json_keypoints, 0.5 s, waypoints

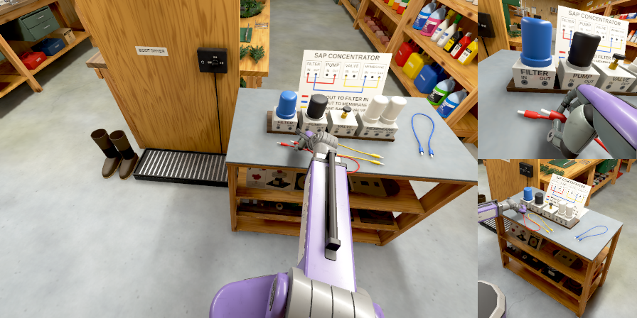R 648 -204 892, 30 36 -88, 77 -64 0, 0, tips 18 36 104, 19 60 104, 7 32 70, -8 28 65, -17 31 57. Base. Camera 32 158 1583, 64 -11 -76, -16 -99 0
{"arm": {"points": [611.9, -247.2, 998.4, 640.3, -197.4, 892.5, 655.6, -210.3, 892.5], "thumb": [17.6, 36.1, 103.5], "index": [19.3, 60.4, 104.3], "middle": [6.8, 32.1, 69.9], "ring": [-7.8, 28.4, 64.6], "little": [-16.7, 30.6, 56.6]}, "base": [0.0, 0.0, 0.000]}

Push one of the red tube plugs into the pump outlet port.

{"arm": {"points": [593.9, -280.5, 1003.8, 636.3, -247.2, 896.1, 645.4, -265.7, 895.9], "thumb": [20.4, 55.4, 91.5], "index": [22.8, 43.0, 92.2], "middle": [6.7, 32.1, 69.8], "ring": [-8.1, 28.5, 63.1], "little": [-16.7, 30.5, 57.8]}, "base": [0.0, -0.6, 0.000]}
